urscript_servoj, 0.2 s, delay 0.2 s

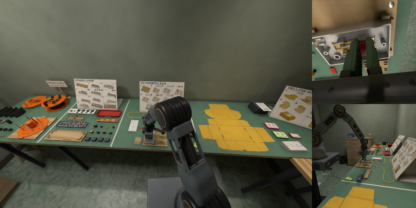R joints -25 39 108 0 34 -59, 459 183 43, -1 0 -100, -99 11 1, 11. Torso joints 508. Base. Camera 25 162 745, 75 -4 -66, -6 -100 0
servoj([-0.4304, 0.6811, 1.8790, 0.0011, 0.5885, -1.0263])
rq_move(225)
set_torso([0.508])
set_base([0.000, 0.000, 0.0000])

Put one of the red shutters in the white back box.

servoj([-0.4309, 0.6958, 1.8764, 0.0012, 0.5758, -1.0258])
rq_move(238)
